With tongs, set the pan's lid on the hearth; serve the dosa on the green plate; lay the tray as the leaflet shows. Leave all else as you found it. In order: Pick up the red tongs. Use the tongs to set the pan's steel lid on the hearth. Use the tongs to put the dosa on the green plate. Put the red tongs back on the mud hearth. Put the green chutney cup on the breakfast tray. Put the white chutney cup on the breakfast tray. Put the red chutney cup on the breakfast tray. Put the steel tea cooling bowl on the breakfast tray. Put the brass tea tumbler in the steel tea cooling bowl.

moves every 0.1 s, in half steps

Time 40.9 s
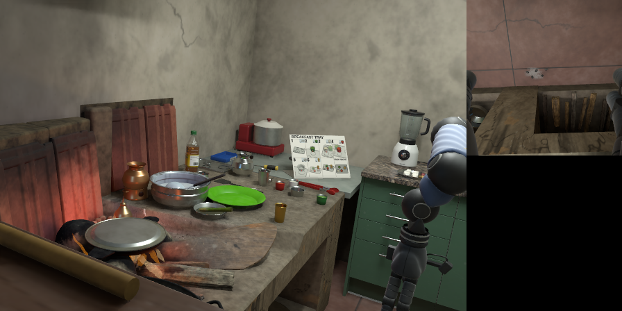C513 R609636473500600500445500417152t500408677i515590678m485590678e668543564

R503498500
R503496500
R501490498e499494502
R501480498e499484502
R501472498e499476502
R503466500e499472502
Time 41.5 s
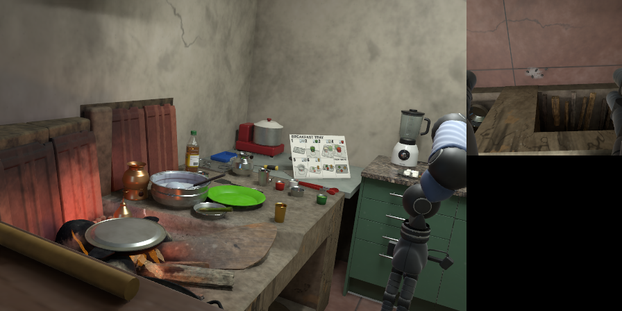C513 R609632473500600500445500417152t500408677i515590678m485590678e668540564

R503458500e499464502
R503450500e500458500
R501446498e500456500
R501446498e500456500
R502452501e499456502
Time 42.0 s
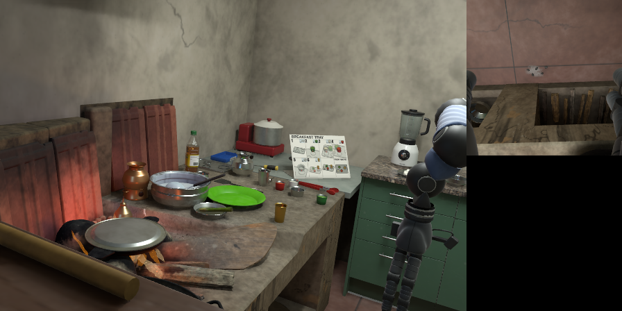C513 R609619473500600500445500417152t500408677i515590678m485590678e669528564

R503454500e499458502
R501454498e499460502
R501454498e500460500
R503458500e499462502
R503460500e499462502
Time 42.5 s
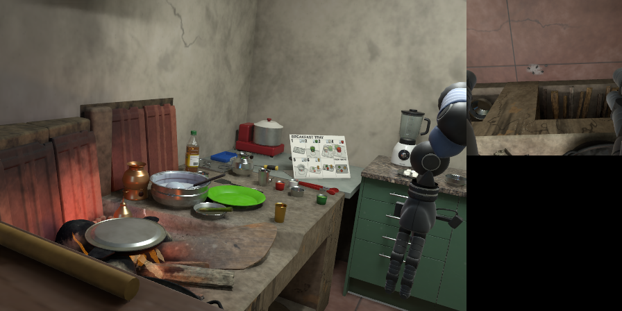C513 R609608473500600500445500417152t500408677i515590678m485590678e669517564

R503460500e497462500
R501456498e499460502
R501452498e499460502
R503454500e499460502
R503458500e499462502
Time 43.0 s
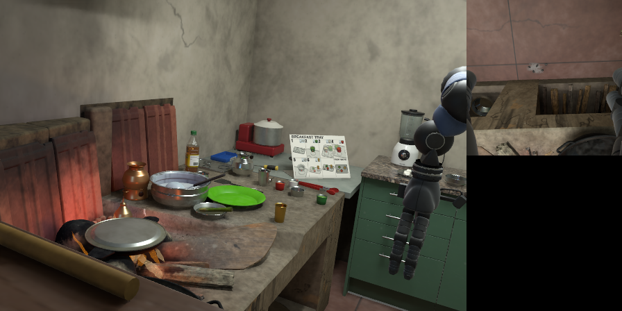C513 R609597473500600500445500417152t500408677i515590678m485590678e669505564

R503460500e499464502
R501458498e497464500
R501456498e497460500
R503454500e499458502
R503454500e499460502
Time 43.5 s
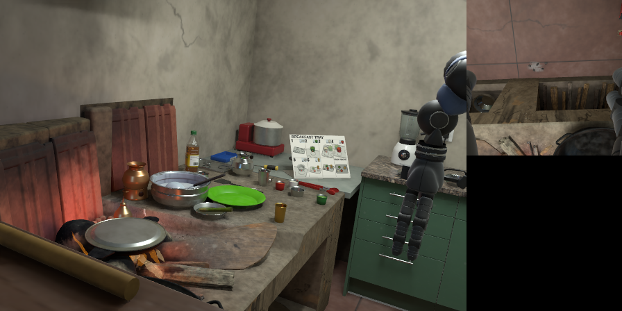C513 R609586474500600500445500417152t500408677i515590678m485590678e669494564

R503454500e499460502
R501454498e499460502
R501458498e499460502
R503456500e499460502
R503456500e499460502
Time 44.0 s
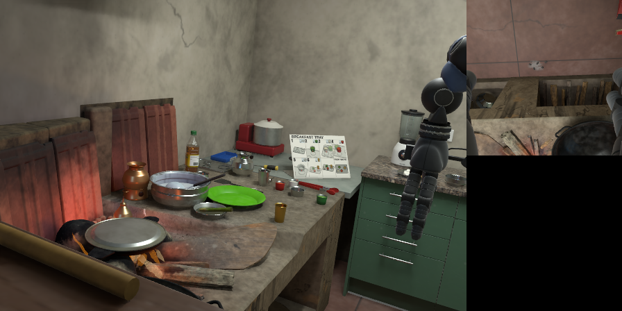C513 R609574474500600500445500417152t500408677i515590678m485590678e669483564

R503454500e499460502
R504456498e497460500
R502456497e497460500
R501460498e496462502
R503466500e496466502
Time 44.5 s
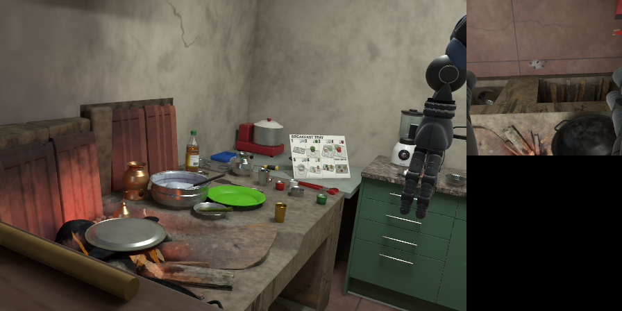C513 R609563473500600500445500417152t500408677i515590678m485590678e668471564

R503474500e498476503
R503482500e499488502
hold
hold
hold
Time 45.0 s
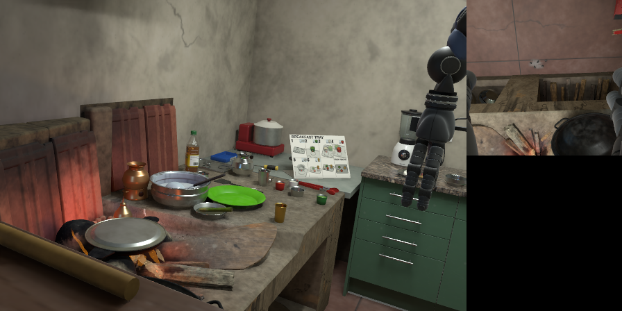C513 R609560474500600500445500417152t500408677i515590678m485590678e668468564

hold
B503499500
B507497499
B511495498
B514494498
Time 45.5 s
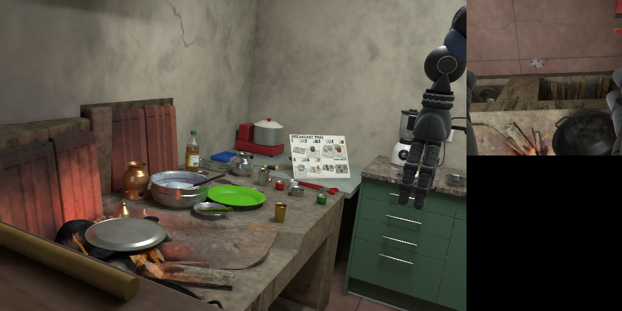C513 R607560476500600500444500417152t500408677i515590678m485590678e667468566

B517492498
B521491497
B524489497
B527488496
B531486496
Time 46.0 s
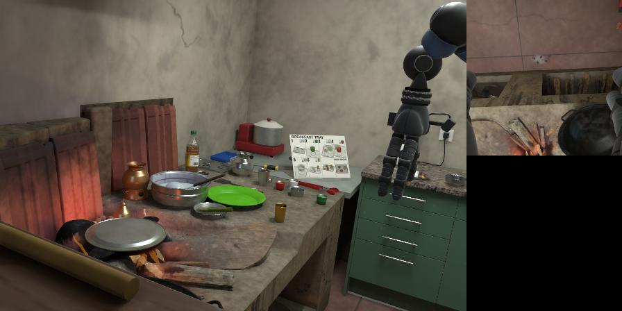C513 R601560489500600500444500417152t500408677i515590678m485590678e661468578

B534485495
B536484495
B539482495
B542481494
B544480494
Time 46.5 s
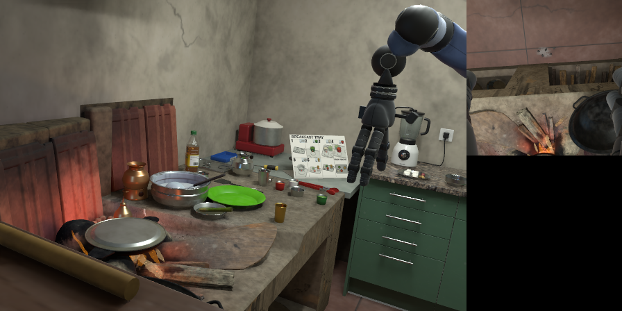C513 R589560510500600500442500419152t500408677i515590678m485590678e652468599

B546479493
B548479493
B550478493
B551477493
B553476493
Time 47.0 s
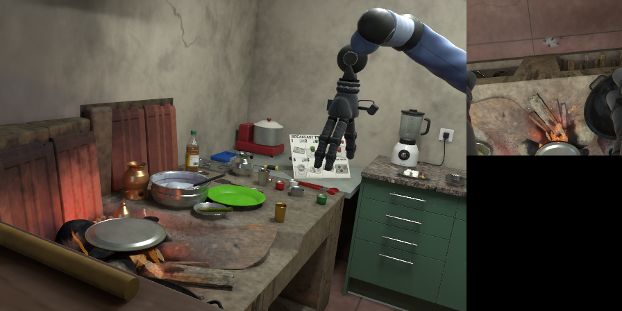C513 R575560539500600500440500420152t500408677i515590678m485590678e640468625

B554476493
B555475493
B555475492
B555475492
B555475492
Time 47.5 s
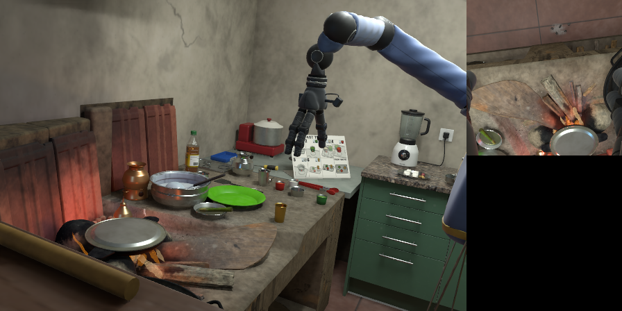C513 R560560571500600500438500422152t500408677i515590678m485590678e627468656

B556475492
B556475492
B555475493
B554476493
B552477493
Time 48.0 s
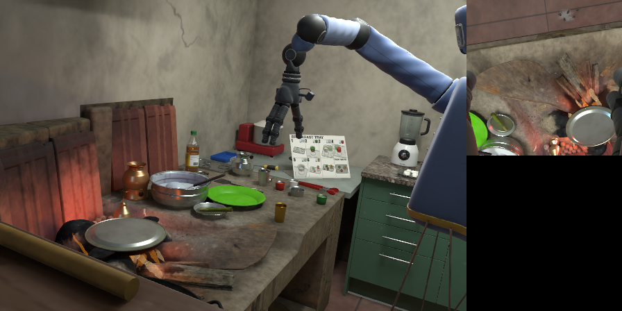C513 R546560604500600500436500423152t500408677i515590678m485590678e615468687

B551477493
B550477493
B549478493
B546479493
B544480494
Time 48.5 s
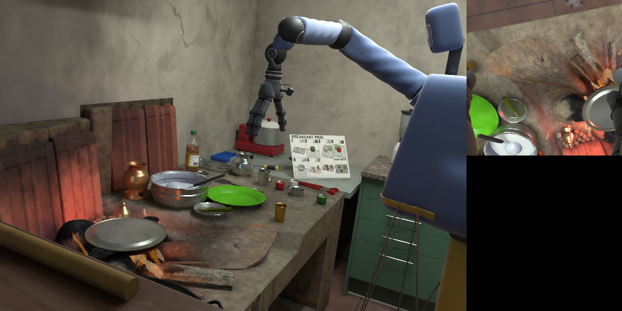C513 R534560635500600500434500425152t500408677i515590678m485590678e606468715

B542481494
B539483495
B537484495
B534485495
B531486496
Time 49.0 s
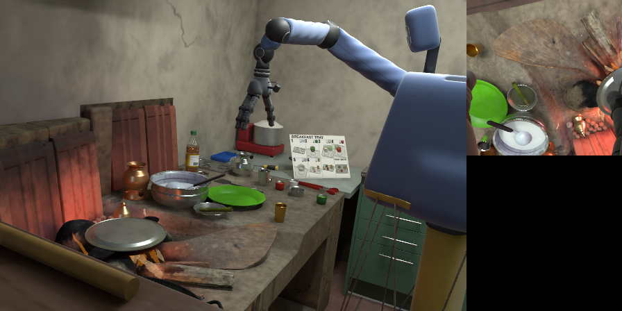C513 R525560658500600500432500426152t500408677i515590678m485590678e598468738

B528487496
B525489497
B521491497
B517492497
B514493498
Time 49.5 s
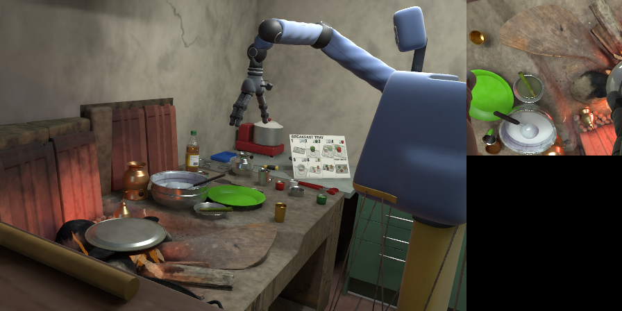C513 R520560673500600500431500427152t500408677i515590678m485590678e594468751

B511495499
B507497499
B504499499
hold
hold
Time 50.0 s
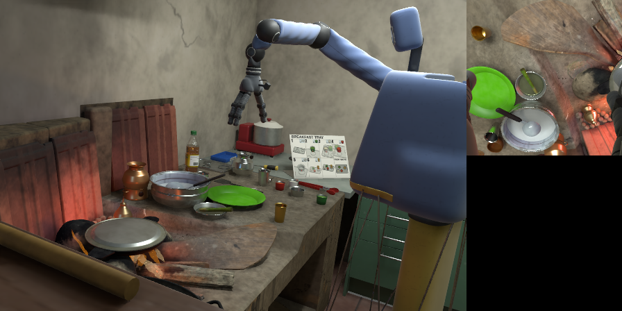C513 R519560676500600500431500428152t500408677i515590678m485590678e593468755

hold
hold
R511506515500492500500t500501500i500499500m500499500e515486513
R523514534500482500500t500510500i500490500m500490500e533466526
R538520554500472500500t500512500i500488500m500488500e554444538
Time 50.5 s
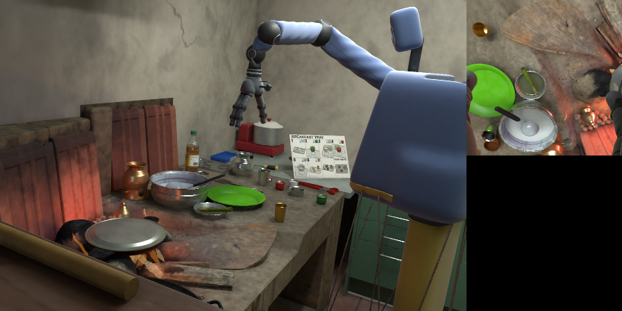C513 R521562680500600500436500423152t500411677i515587679m485587679e596464757

R550524568500466500500t500511499i500489499m500489499e566434542
R553528577500462500500t500508499i500490499m500490499e564454555
R553530577498462499500t500507500i500489500m500489500e553484567
R550532578498462499500t500506500i500488500m500488500e545502574
R548532577500462500500t500506500i500488500m500488500e545504571
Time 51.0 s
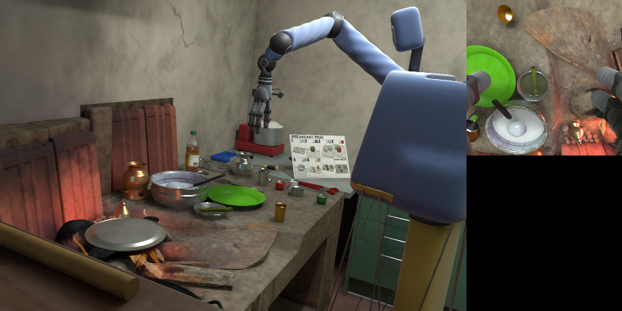C513 R534570699500600500465500406119t500427677i515568678m485568678e612454771

R551532573500462500500t500507500i500488500m500488500e545504567
R552530572500462500500t500508500i500488500m500488500e546504563
R551530573501462498500t500508500i500488500m500488500e547504561
R548530574501462498500t500509500i500488500m500488500e543520567
R548532574501462498500t500509500i500495500m500495500e543528570
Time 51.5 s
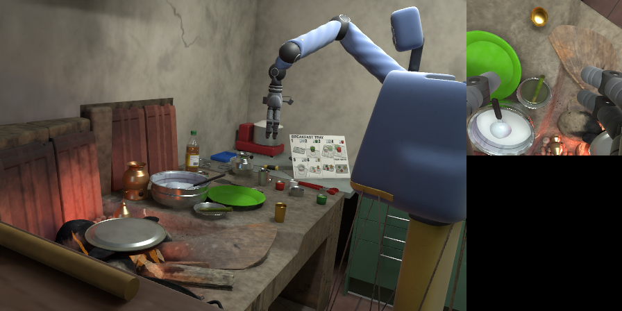C513 R547579719500600500500500400090t500438677i515550678m485550678e624456789

R548532574500462500500t500510500i500495500m500495500e548520564
R549530572500462500500t500510500e552510554
R551530573501462498500t500509500i500498500m500498500
R551530573501462498500t500504500i500494500m500494500
R549530572500462500500t500502500i500499500m500499500
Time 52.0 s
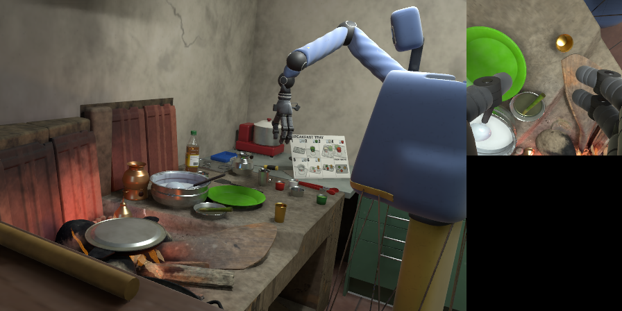C513 R561588740500600499535499406072t500451677i515545678m485545678e639460804

R549532572502462501500t500506500i500496500m500496500e556514545
R548532574503462500500t500502500i500502500m500502500e557510541
R549530572501462498500e558512539
R549530572501462498500e560516543
R549530572502462501500e561518541
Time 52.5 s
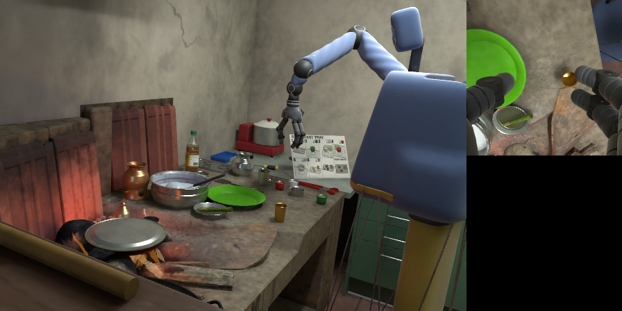C513 R574597760500600499566500425069t500454677i515545678m485545678e655463815

R549530572502462501500e562518540
R548530574501462498500e562520537
R551530573501462498500e562522534
R549530572502462501500e564522534
R549530572502460501500e569542544
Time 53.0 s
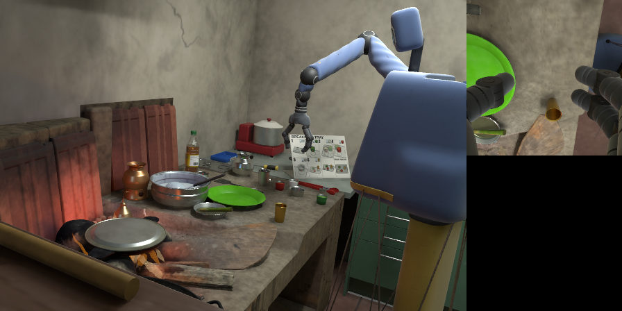C513 R588606780500600499588500453069t500453677i515545678m485545678e673468825

R549530572501460498500e572562551
R550532575501462498500e573558545
R548530574503462500500e575566544
R548530571502462501500
R549532572501462498500
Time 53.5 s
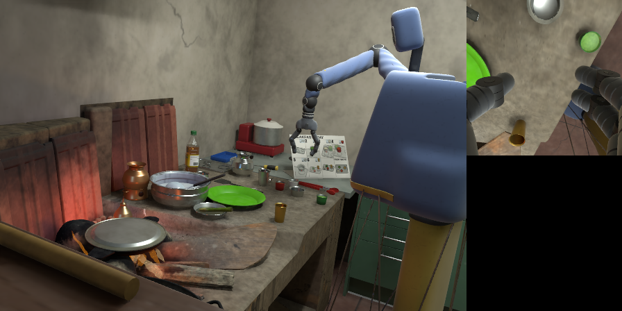C513 R601615800500600499599500487069t500453677i515545678m485545678e693483836

R549530572503462500500e568544522
R548530571503462500500
R549530572502462501500
R548530574500462500500e570558518
R551532573501462498500e570564518
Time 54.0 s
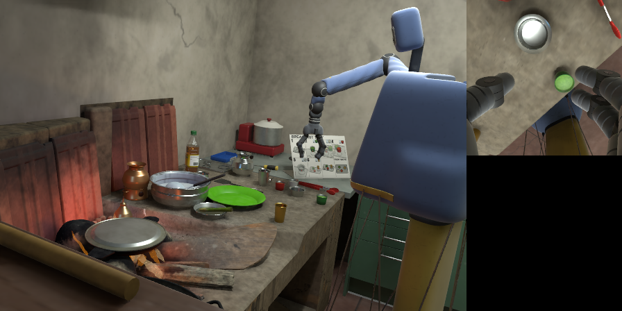C513 R614623820500600499597500523069t500453677i515545678m485545678e711494841

R551532573503462500500e560542509
R548530571502460501500
R546528570502460501500e556540504
R548530571503462500500e560554506
R550530575503462500500
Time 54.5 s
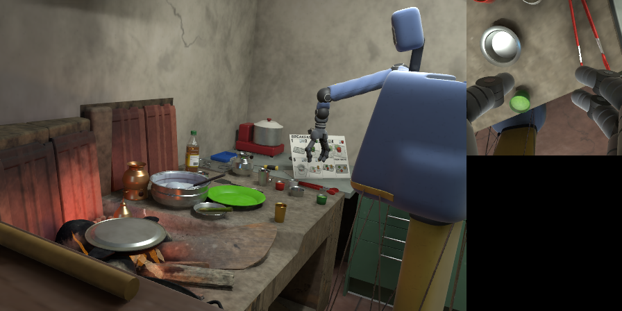C513 R627633840500600499583501556069t500453677i515545678m485545678e727506842

R550530575500462500500
R549528572500462500500
R547528568503464500500e543540499
R538522557503470500500e534540500
R530516541503478500500e523526499
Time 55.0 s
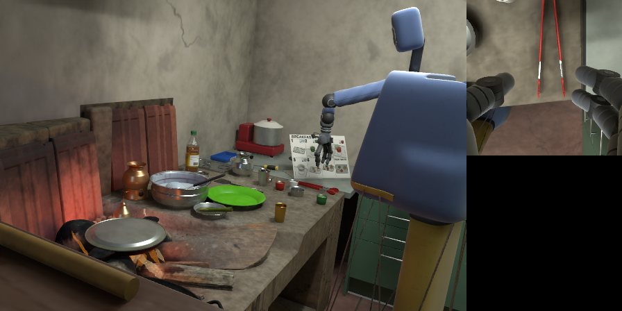C513 R639640858500600499562501578069t500453677i515545678m485545678e738514842

R515506520502488501500e508506499
Re503504500
hold
hold
hold
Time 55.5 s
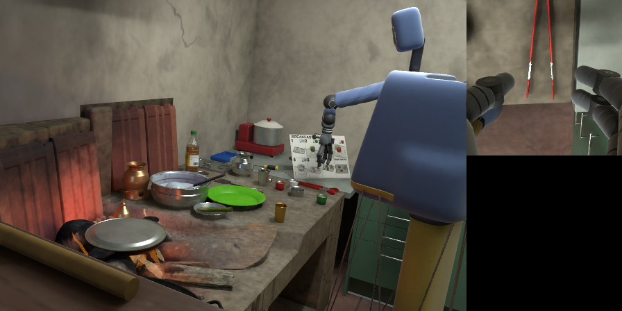C513 R642642862500600500556501583069t500453677i515545678m485545678e740515841

hold
R500496497
R499494494
hold
hold
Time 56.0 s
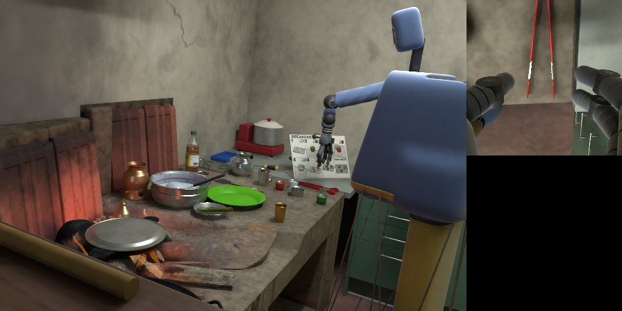C513 R642642862500600500556500583069t500453677i515545678m485545678e740515841

hold
R498520499t500502500i500498500m500498500
R494544498501498498500t500506499i500496499m500496499
R491574499t500503500i500498500m500498500
R488592496500498500500t500499500i500500501m500500501
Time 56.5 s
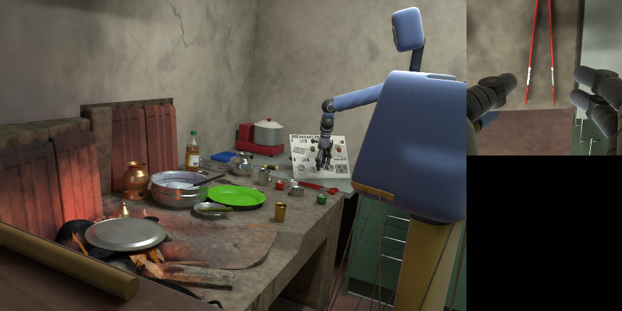C513 R641651862501600500555500583063t500457676i515542678m485542678e736518843

R488598496500498503500t500498500i500501500m500501500e467542511
R491590496500498503500i500501500m500501500
R495574497502498501500e483548507
R498560496e492556504
R501544498
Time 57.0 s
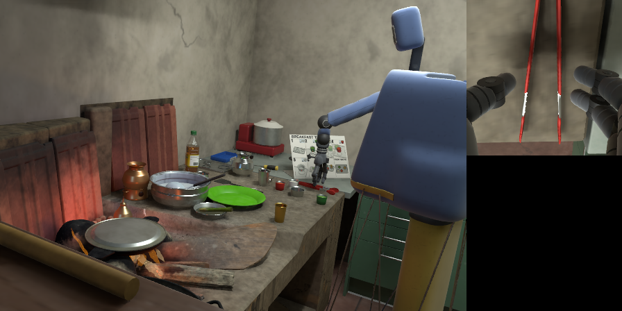C513 R639674862501600499554500584066t500455676i515543678m485544678e728530845

R501532496
R500518497
R500510497
hold
hold
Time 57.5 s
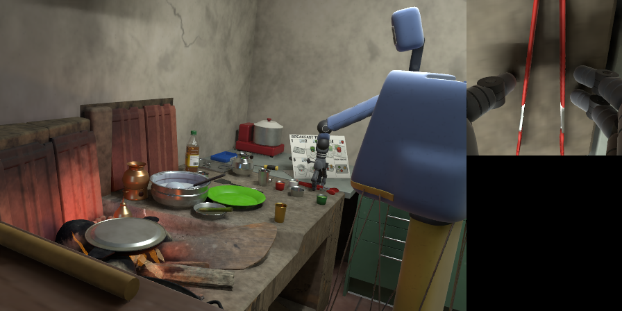C513 R639679862500600500554500584066t500455676i515544678m485544678e727533846

Rt500504500i500496500m500496500
Rt500505500i500495500m500495500
Ri500495500m500495500
Rt500505500i500495500m500495500
Rt500505500i500495500m500495500
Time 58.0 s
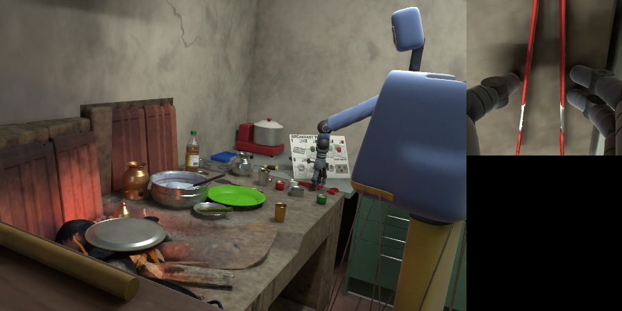C513 R639679862500600500554500584056t500460676i515539678m485539678e728533846

Rt500505500i500495500m500495500
Rt500505500i500495500m500495500
Rt500505500i500495500m500495500
Rt500505500i500495500m500501500
Rt500499500i500495500m500501500
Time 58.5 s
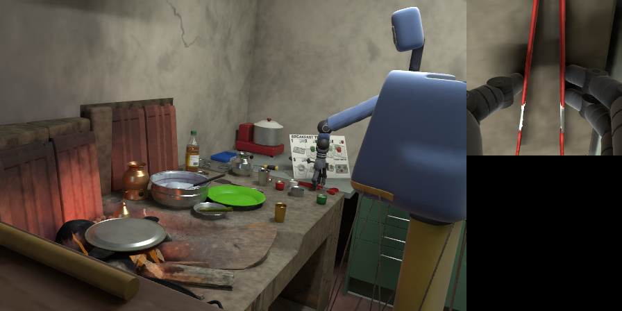C513 R639679862500600500554500584045t500466677i515531678m485535678e728533846

Rt500501500i500499500m500499500
Rt500509497i500494498m500491498
Rt500520494i500487496m500484496
Rt500526491i500482494m500480494
Rt500519493i500484495
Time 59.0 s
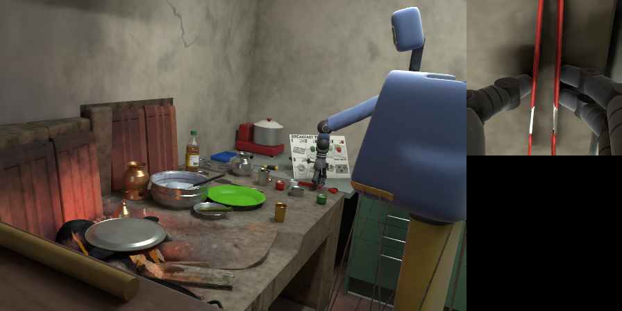C513 R639680862500600500554500584021t500480673i515522676m485524676e728533846

Rt500514496i500484496m500486497
Rt500509498i500487497m500489498
Rt500504500i500493499m500495500
Rt500505500i500494499m500496500
Rt500507499i500493499m500495500
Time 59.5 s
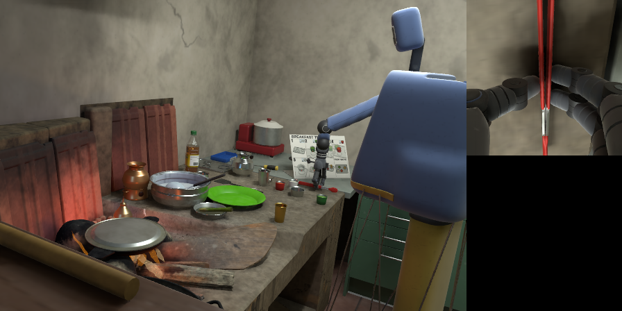C513 R639680862500600500554500584007t500485673i515514675m485516675e728533846

hold
Rt500509497i500491497m500493498
Rt500510497i500490497m500492498
hold
Rt500510496m500491497
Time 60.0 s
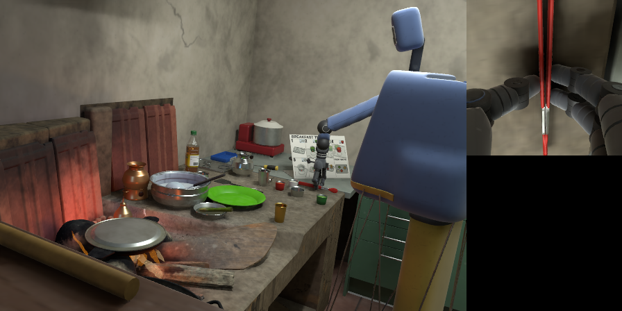C513 R639680862500600500554500584007t500486675i515514676m485516677e728533846

R500492497t500511496i500488496
R500466497m500490497
R501438498
R500418497t500513494i500488495m500490496
R500410497t500514494m500490496
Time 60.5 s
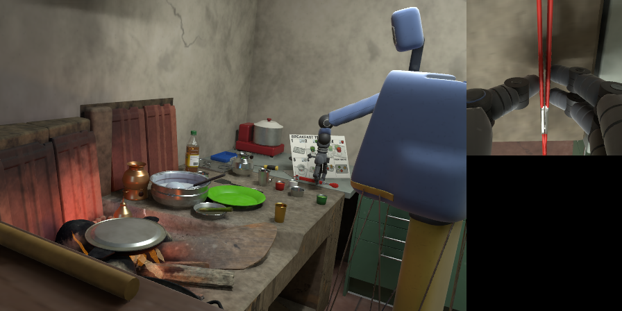C513 R639669862500600500554500584006t500486675i515513677m485515677e732529845

R498402499t500516493i500486494m500488495
R500406497t500518491i500484493m500487494e519462494
R500438497t500519491i500483493m500486494
R500474497m500485494
Rt500519491
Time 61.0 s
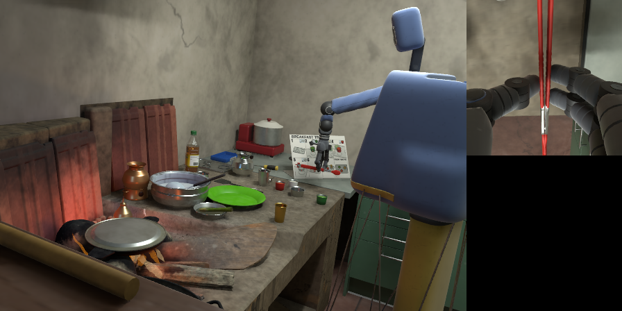C513 R639652862500600500554500584006t500486675i515513677m485515677e736522843

hold
hold
B499505500
B497513500
B494523499
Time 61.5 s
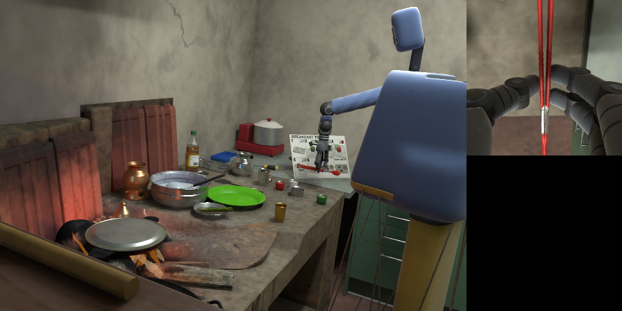C513 R638652860500600500554500584006t500486675i515513677m485515677e734522841

B491532499
B489540499
B487548499
B485555498
B484560498
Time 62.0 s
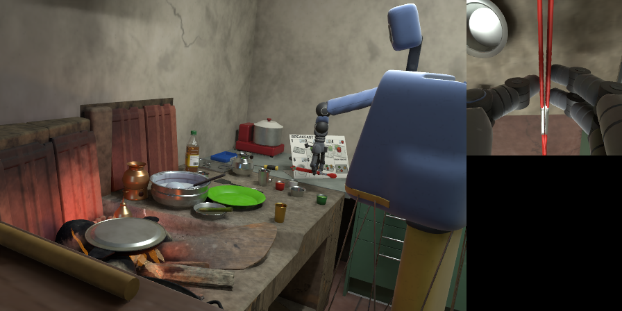C513 R628652840500600500554500584006t500486675i515513677m485515677e724522820

R500496497 B483564499
B482567499
B481568498
B481568498
B482567498
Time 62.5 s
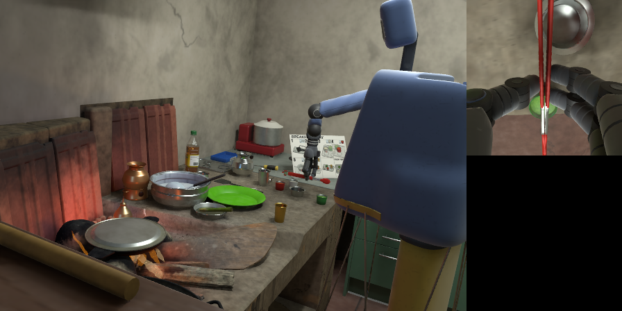C513 R612652808500600500555500584006t500486675i515513677m485515677e708522788

Ri500482492 B483563498
B484558499
B486553499
B488546499
B490538499
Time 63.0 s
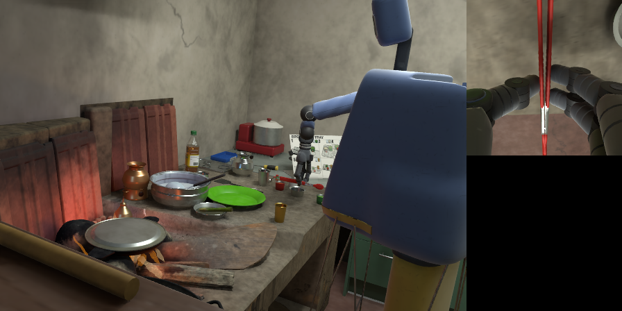C513 R598652781500600500555500583005t500486675i515513677m485515677e694522761

B492529499
B494519499
B497509500
hold
hold
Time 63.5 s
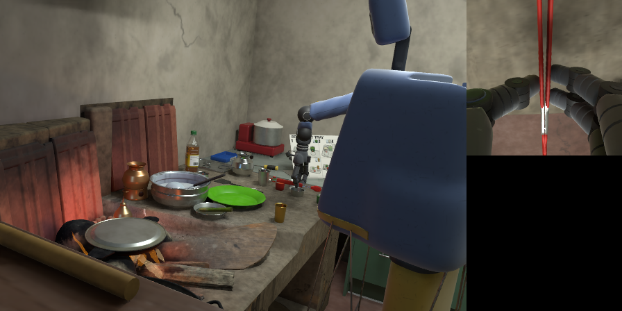C513 R594652773500600500556500583005t500486675i515513677m485515677e690522753

hold
hold
hold
hold
hold
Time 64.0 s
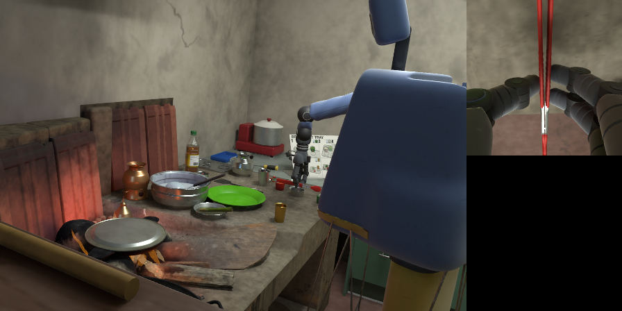C513 R594652773500600500555500583005t500486675i515513677m485515677e690522753

hold
hold
hold
R493490483500508500500
R483486466497516500500
